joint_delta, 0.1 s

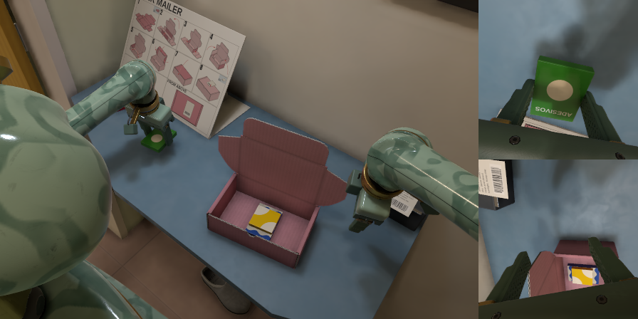R joints 119 39 -120 100 116 -70 -27, 536 -187 172, 24 10 -96, -94 -22 -26, 75. L joints 48 38 -29 84 88 -121 63, 556 350 56, 18 0 -98, -5 100 -1, 58. Torso joints 368. Base. Camera 49 -194 761, 58 34 -74, 53 -85 3

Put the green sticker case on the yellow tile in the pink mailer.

R500500500499500500499500 L542526472569612405622494
